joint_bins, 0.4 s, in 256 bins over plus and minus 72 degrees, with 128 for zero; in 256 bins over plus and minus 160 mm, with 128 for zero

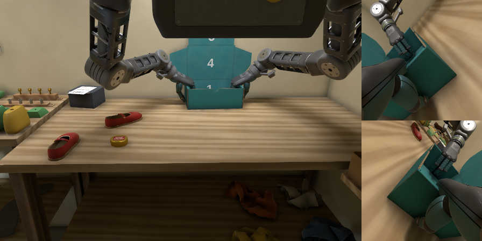R joints 30 29 -38 73 77 -64 -83, 562 -156 18, 20 6 -98, -3 100 6, 6, tips 16 36 123, 20 56 124, 4 57 124, -13 57 122. L joints 26 19 -33 77 65 -63 -76, 552 79 22, 21 -9 -97, -2 99 -10, 5, tips 15 -38 123, 21 -58 124, 4 -59 124, -12 -59 122. Torso joints 426. Base. Camera -640 119 397, 93 -1 -37, -1 -100 0

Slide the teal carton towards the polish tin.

128 128 128 128 128 128 128 0 128 128 128 128 128 128 128 128 128 128 128 128 128 128 128 129 128 128 129 0 128 128 128 128 127 128 128 128 128 128 129 128 128 128 128 128
